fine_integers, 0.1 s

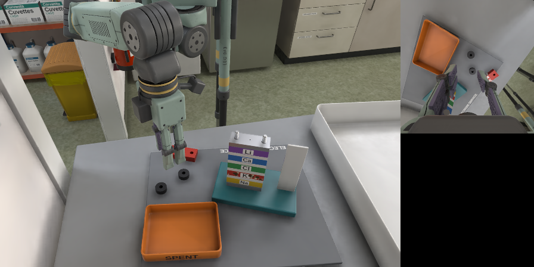R 749 -12 143, 0 0 -100, -84 -54 0, 44. Base. Camera 1163 66 559, -74 -2 -67, -1 100 -2
74947,-1228,14252,27594,-15006,23,4393,0,0,0

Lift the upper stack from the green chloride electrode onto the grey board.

74854,880,18052,26255,-17239,22,4395,-2,5,2
